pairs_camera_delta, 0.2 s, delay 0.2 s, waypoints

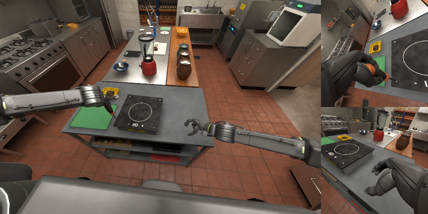R 153 126 602, -52 57 64, -11 -78 61, 44, tips 13 11 105, 20 68 105, 6 68 105, -8 34 55, -18 33 50. L -286 1 593, 1 63 78, 46 69 -56, 25, tips 13 -19 104, 21 -56 105, 5 -58 106, -9 -36 47, -18 -35 43. Base. Head 6 52. Camera 723, 0 -62 -78

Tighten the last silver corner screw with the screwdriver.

R: position x=+1 y=+0 z=+0 rotation rx=-0.4 ry=-0.2 rz=+0.2 grip=+1 thumb thumb_x=-1 thumb_y=+0 thumb_z=+0 index index_x=+0 index_y=+0 index_z=+0 ring ring_x=+0 ring_y=+0 ring_z=-1 little little_x=+0 little_y=+0 little_z=+0 | L: position x=-1 y=-2 z=-1 rotation rx=+0.1 ry=-22.3 rz=-26.4 grip=-15 thumb thumb_x=+1 thumb_y=-20 thumb_z=-6 index index_x=-1 index_y=+9 index_z=-3 middle middle_x=-1 middle_y=+11 middle_z=-4 ring ring_x=+0 ring_y=+0 ring_z=+0 little little_x=+1 little_y=+1 little_z=+1 | base forward=+1 left=+0 turn_left=+0.0
